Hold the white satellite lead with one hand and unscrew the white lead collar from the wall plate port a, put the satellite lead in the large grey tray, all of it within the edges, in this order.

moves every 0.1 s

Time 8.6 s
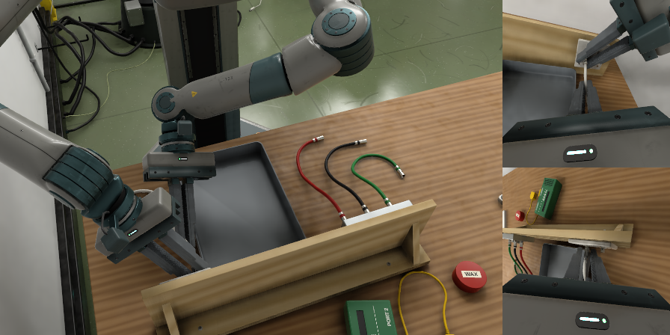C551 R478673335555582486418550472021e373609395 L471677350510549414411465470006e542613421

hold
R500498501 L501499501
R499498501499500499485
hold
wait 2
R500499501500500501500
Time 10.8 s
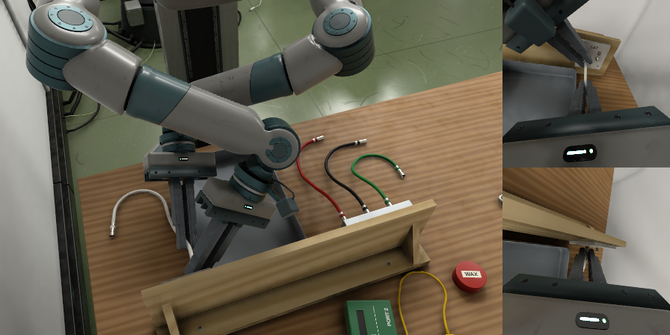C551 R476672334446567449433429478011e436593388 L471677350510549414411465470006e542613421

R499497501491499526500
R499498501494499516500
hold
R500499501499500503500
hold
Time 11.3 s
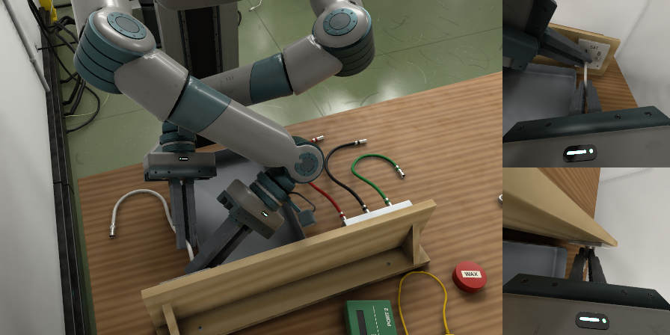C551 R475672334433548444452414484011e449597391 L471677350510549414411465470006e542613421

hold
hold
R500499501500500500510
hold
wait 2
R500498502501500499500
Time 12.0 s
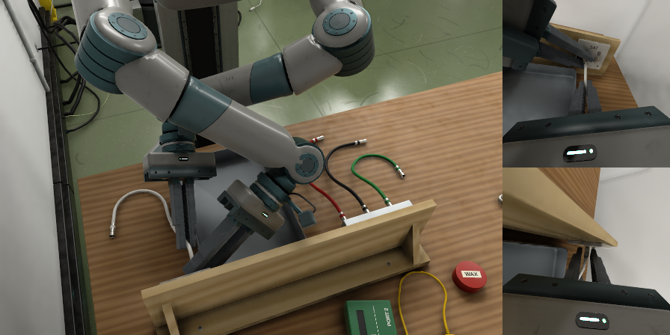C551 R475672334432548444452414484021e449598391 L471677350510549414411465470006e542613421

R501498502503500490500
R502497502507500479500
R502498501512500465500
R502498501517500453500
R502499501519499445500
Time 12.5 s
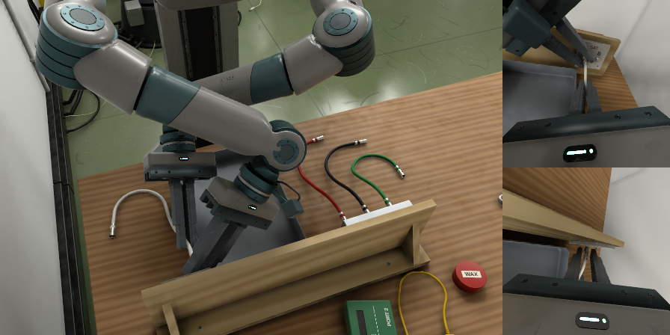C551 R476672334450571450429434476021e433591387 L471677350510549414411465470006e542613421

R503498501520499441500
R504497501520500440500
R504496501521500440500
R504496501521500439500
R503495500520500439500
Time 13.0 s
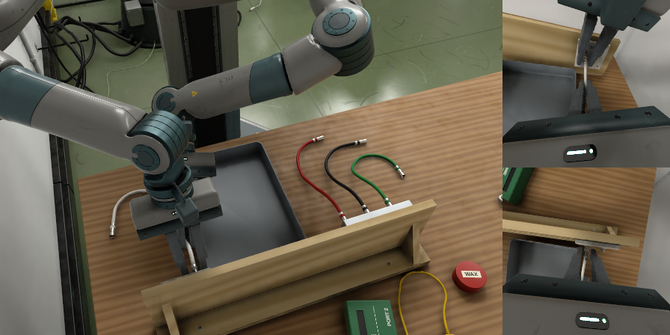C551 R477673335520595476406512468021e388598389 L471677350510549414411465470006e542613421

R503496500519500440500
R502496499518501442500
R502496500516501448500
R502497500513502456487
R501498500509502470500
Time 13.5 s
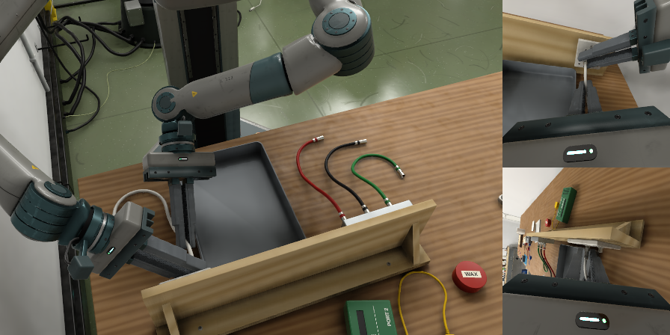C551 R478672335580560496441578479011e367623401 L471677350510549414411465470006e542613421

R502498501
hold
R501499501500500498496
hold
hold
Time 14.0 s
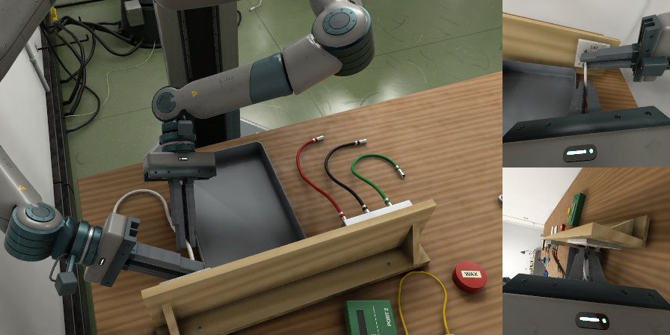C551 R479672335588547497453587483011e367630404 L471677350510549414411465470006e542613421

hold
hold
R500499500497500509500
R499499499494500518500
R498500499489500531500
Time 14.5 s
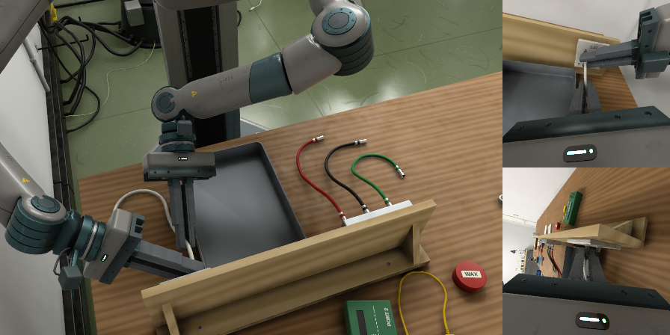C551 R478672335582557496444580481011e367627403 L471677350510549414411465470006e542613421

R497499498486500540500
R497499498483500546500
R497499498482500548500
R497498498482500548500
R497498499482500549500e572450475 Le498501500
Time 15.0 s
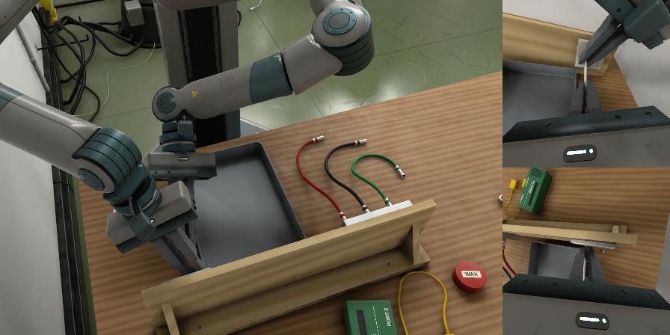C551 R477672335532592479408525469011e379602392 L471677350510549414411465470006e542613421

R497497499482500549500
R497497499482500549500
R498496500482499550500
R498496500482499550500
R498496500482499550500
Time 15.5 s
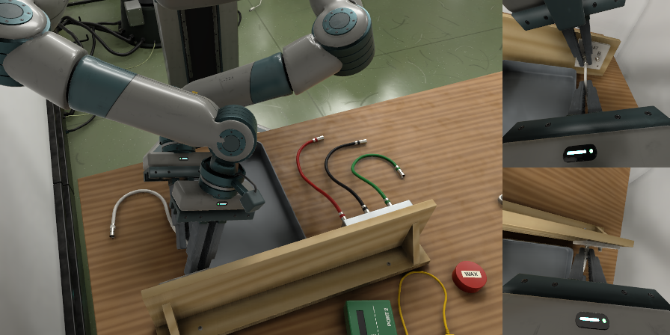C551 R476672334468584457416454472011e415589386 L471677350510549414411465470006e542613421

R498496500482500549500
R498496500484500543500
R498497500487500535510
R499497501492499523500
R499498501 L500499501
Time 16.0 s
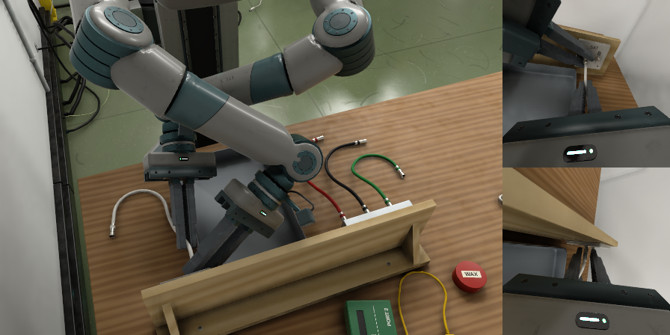C551 R475671334433549444450415484021e448595391 L471677350510549414411465470006e542613421

hold
R500500503500500499500
R501499503504500490500
R502499502508500479500
R502498502513500465500
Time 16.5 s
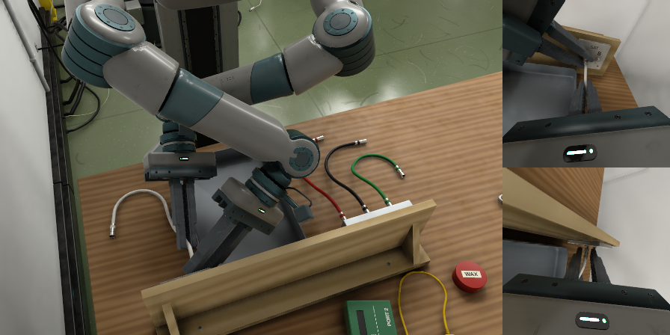C551 R476672334437555445445418482021e446594390 L471677350510549414411465470006e542613421

R503499501516500453500
R503499501519500445500
R503498501520500441500
R503497501521499440500
R503497501521499440500
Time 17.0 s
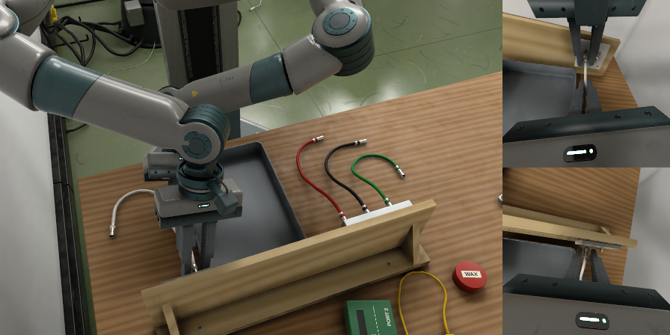C551 R477673335498594467406486468021e405590386 L471677350510549414411465470006e542613421

R504496500520499439500
R503495499520500439500
R503495500520501440500
R502495499519501442500
R502496500516501448500
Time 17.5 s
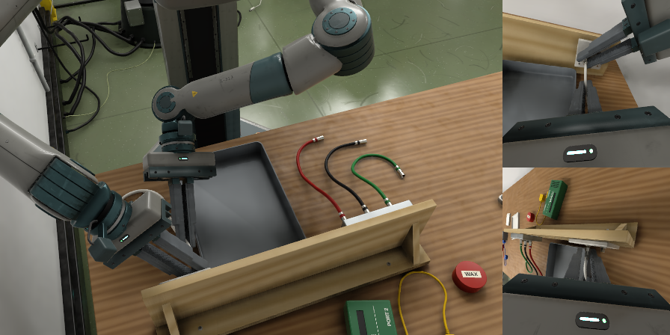C551 R478672336568573493428565475021e371611396 L471677350510549414411465470006e542613421

R502497500513502456487
R502498500508502470500
hold
R502498501502501493500
R501499502501501498496
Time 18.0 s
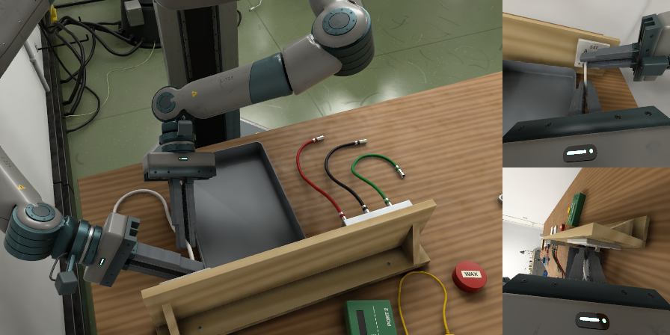C551 R479671335588548497453586483011e367629404 L471677350510549414411465470006e542613421

R501499502500500499500
hold
hold
hold
hold
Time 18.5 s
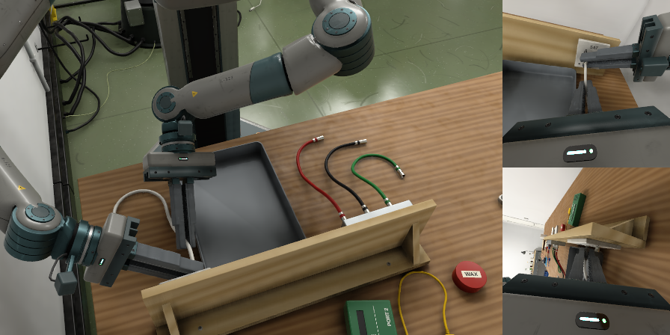C551 R479672335588547497453587483011e367629404 L471677350510549414411465470006e542613421

hold
R500499501497500509500
R499499500494500519500
R498500499489500531500
R497500498486500540500
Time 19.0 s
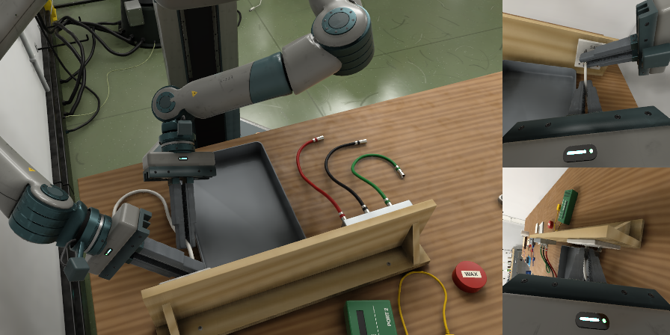C551 R478672335579561494439577479011e367621401 L471677350510549414411465470006e542613421

R497499498484500545500
R497499498483500548500
R497498499482499548500
R497498499482499549500
R497497499482499549500
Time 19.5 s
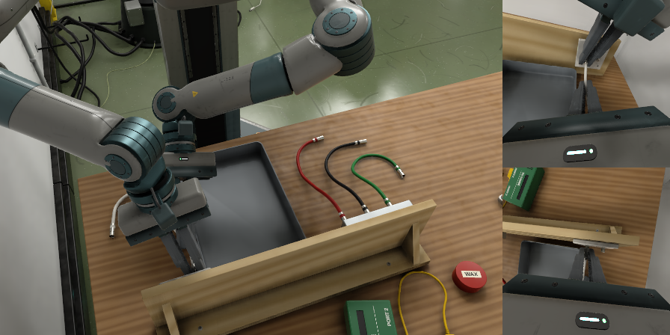C551 R477672335519595474406510468011e385597390 L471677350510549414411465470006e542613421

R498497500482500549500e595466485
R498496500482500549500
R498496500482500550500
R498496500482500550500
R498496500483500549500
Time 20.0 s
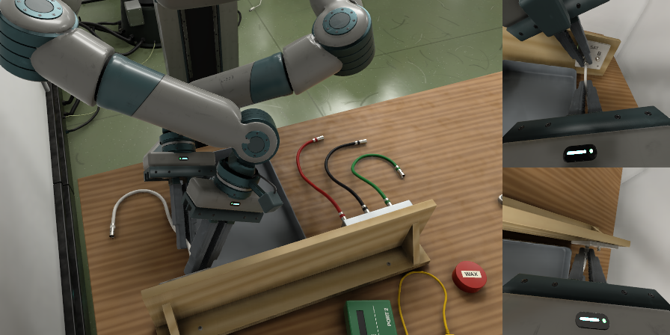C551 R476672334457577452423441475011e425587386 L471677350510549414411465470006e542613421

R498496500485500543500
R498497501488499535510
R498498501492499522500
hold
L500499501
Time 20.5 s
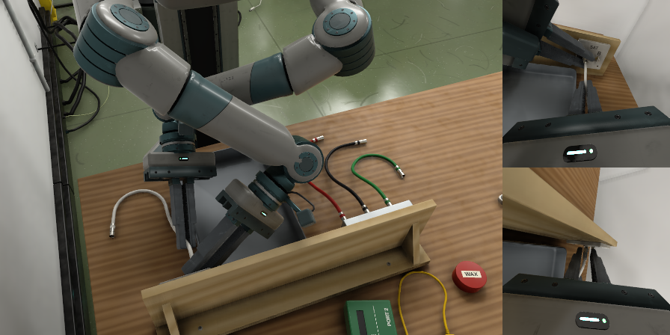C551 R475671334433548444452414484021e450594392 L471677350510549414411465470006e542613421

R501500502500500500500
R502499502504500491500
R503499502508500480500
R502498502513500465500
R502499502517500453500
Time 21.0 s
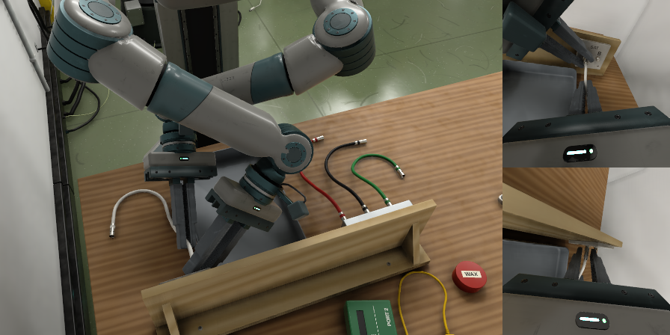C551 R476672334446566449434428477021e442590389 L471677350510549414411465470006e542613421

R502498501519500445500
R503498501520500441500
R504497501520500440500
R504497501520500439500
R504496500520499439500
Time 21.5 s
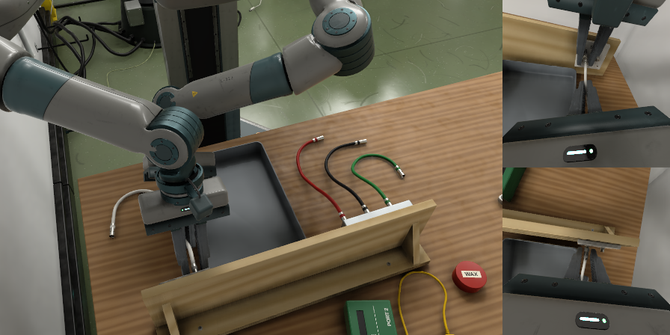C551 R477673335505595470406495468021e397590387 L471677350510549414411465470006e542613421

R503495499520499439500
R502495499519500441500
R502496499519501443500
R502496500516501449500
R503497501513502456487
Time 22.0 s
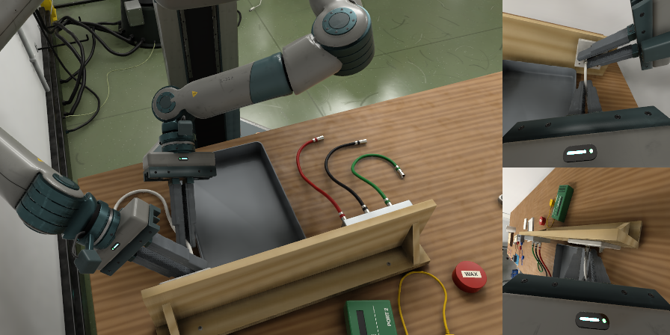C551 R479672335576565495436573478021e369615398 L471677350510549414411465470006e542613421

R502498501509502469500
hold
R501499501502501491500
hold
R501499502500500499500
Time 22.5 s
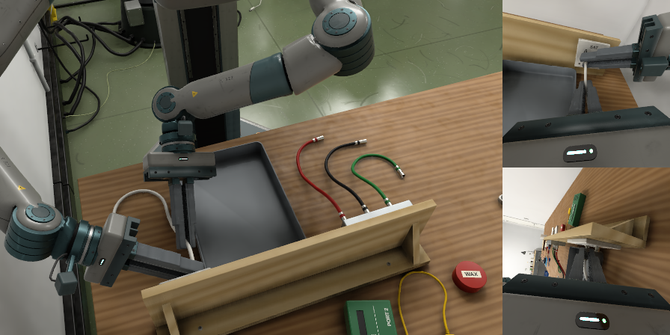C551 R479672335588547497453587484011e367629404 L471677350510549414411465470006e542613421

hold
R501499502500500500496
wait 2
R500499501497500509500
R498499500494500519500
R497499499489500532500
R497499499486499540500
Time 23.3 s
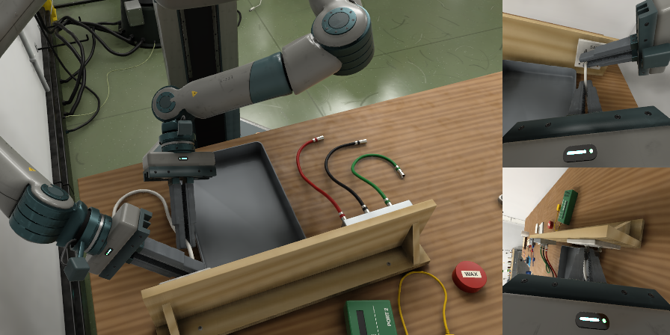C551 R478672335575565493435573478011e367620401 L471677350510549414411465470006e542613421

R496499498484499545500
R496498498483499547500
R497498499482500548500
R497497499482500549500
R497497499482500549500e586456480
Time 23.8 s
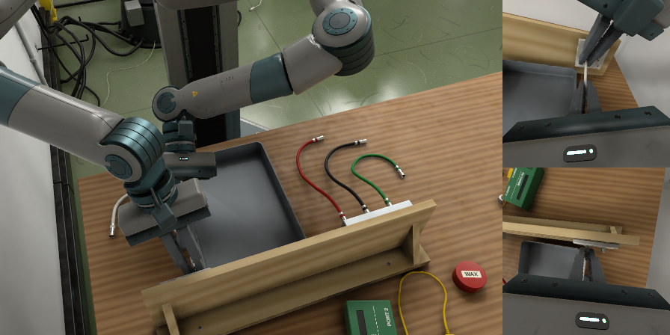C551 R477673335519595474406510468011e385595389 L471677350510549414411465470006e542613421

R497496500482500549500
R498496500482500550500
R498495500482500550500
R498495501482500550500
R498495501483499549500
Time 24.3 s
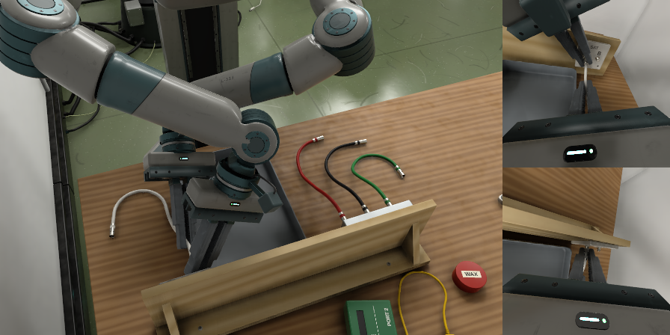C551 R476672334457577453423441475011e425586386 L471677350510549414411465470006e542613421

R498496501485499543500
R498497501488500535510
R498497501492500522500
hold
hold
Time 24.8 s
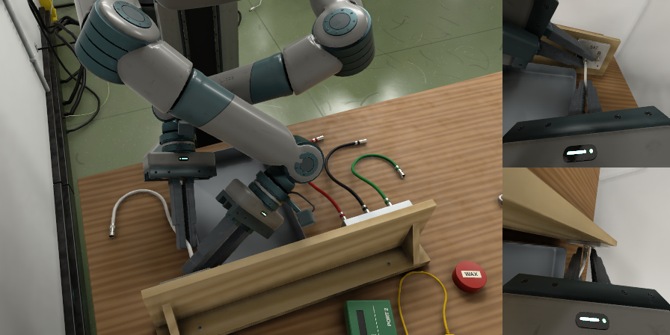C551 R475671334432548444452414485021e451593392 L471677350510549414411465470006e542613421

R501500502500499500500
R502500502503499491500
R503499502507500479500
R502498502513500465500
R503498502517500453500
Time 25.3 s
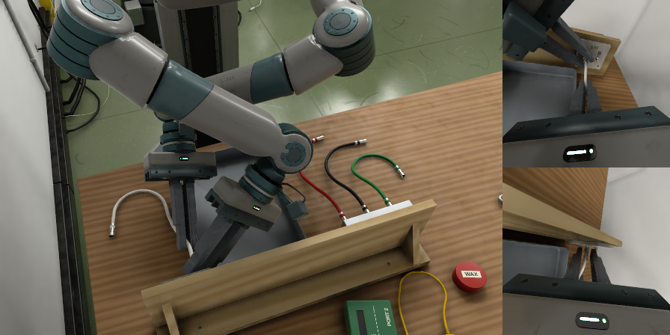C551 R476672334446566449434428478021e442589389 L471677350510549414411465470006e542613421

R503499502519499445500
R504498501520500441500
R504498501521500439500
R504496500521500439500
R503496500521499439500
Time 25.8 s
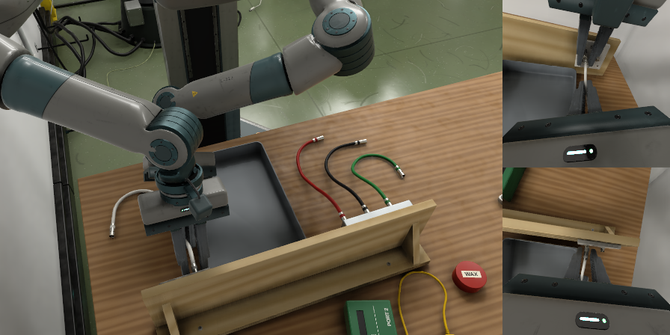C551 R477673335513595473405503468021e397589387 L471677350510549414411465470006e542613421

R503495499520500439500
R503495500519500441500
R502495499518501443500
R502495500516501449500
R503497501513502456487
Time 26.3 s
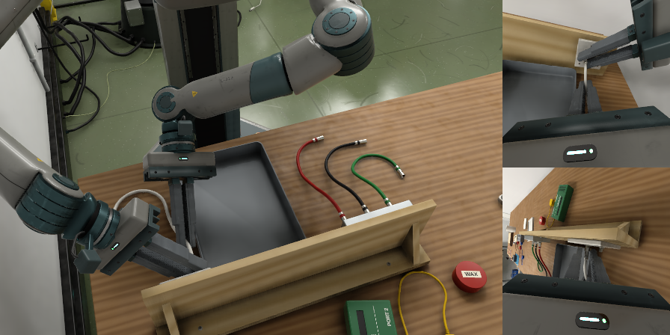C551 R478672336576565495436574478021e369614398 L471677350510549414411465470006e542613421

R502497501509502469500
hold
R502498501502501492500
hold
R501499501500500499496
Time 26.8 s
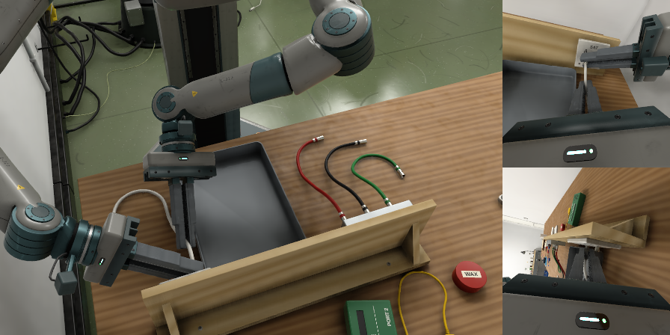C551 R478671335588547497453587484011e366628404 L471677350510549414411465470006e542613421

hold
hold
hold
R500499500497500509500
R499499499493500518500
R498500499489500531500
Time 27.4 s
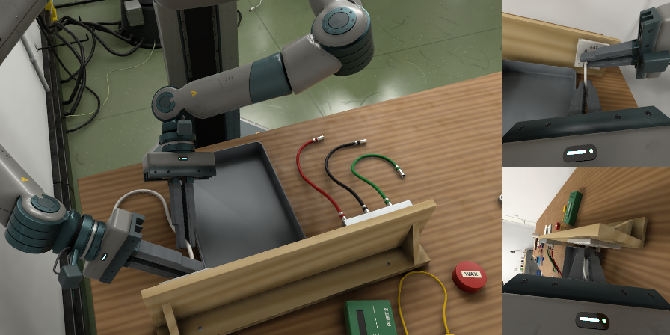C551 R478672335582557496443580481011e367624402 L471677350510549414411466470006e542613421

R497500498486500540500
R497499498483500546500
R497499498482500548500
R497498498482500548500e562439473
R497498499482500548500
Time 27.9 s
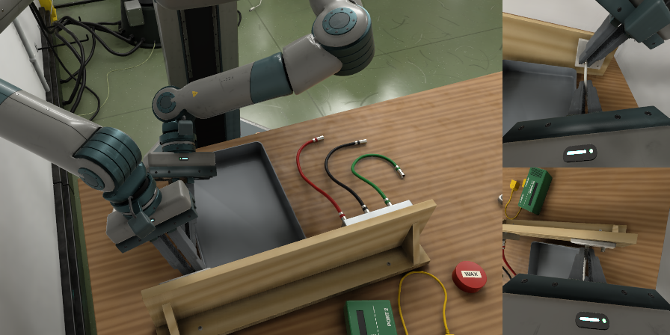C551 R477672335538590481410532470011e380598391 L471677350510549414411465470006e542613421

R497497499482500549500
R497497499482499550500
R498496500482499550500
R498496500482499550500
R498496500482500550500
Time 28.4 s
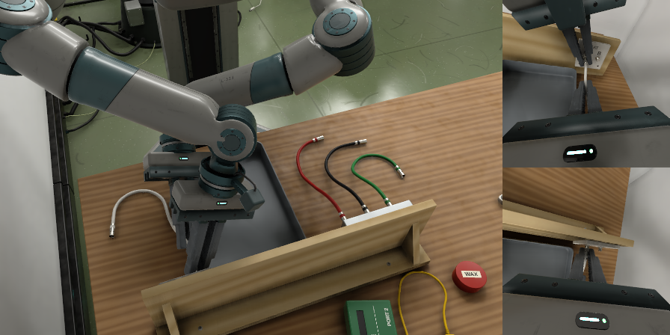C551 R476672335468584456416454472011e417584386 L471677350510549414411465470006e542613421

R498496500482500549500
R498496500484500543500
R498497500487500535510
R498498500492500523500
hold
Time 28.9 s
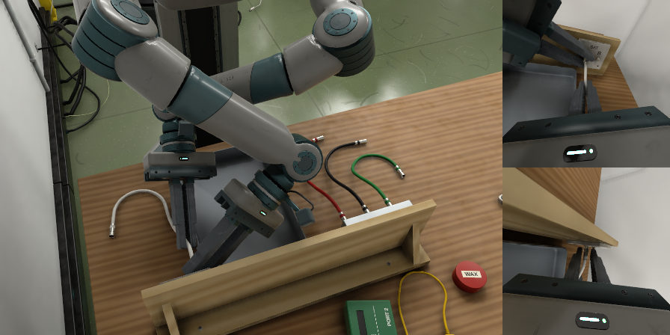C551 R475672334433549445450415484021e450592392 L471677350510549414411465470006e542613421

R500499503
R500499503500499500500
R502499503503499490500
R502498502507499479500
R502498501513500464500
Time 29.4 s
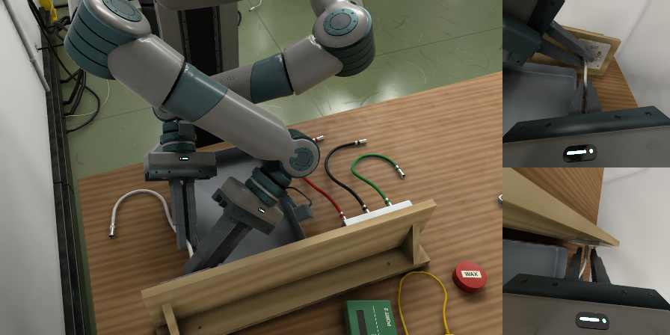C551 R476672334437554445446418482021e448590391 L471677350510549414411465470006e542613421

R503499502517500453500
R503499501520500445500
R504498501520500441500
R503497500521500440500
R503496500521500440500
